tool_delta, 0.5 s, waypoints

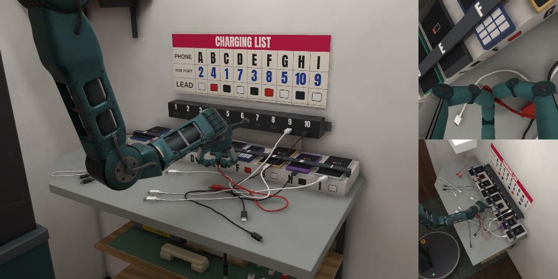R 14 436 1057, 6 88 48, -11 48 -87, 4, tips 0 0 130, 13 8 136, -13 8 136. Base. Camera 491, -1 33 95, 100 3 0

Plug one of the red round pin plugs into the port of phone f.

R529504508502516527496t500500500i487492490m514492490
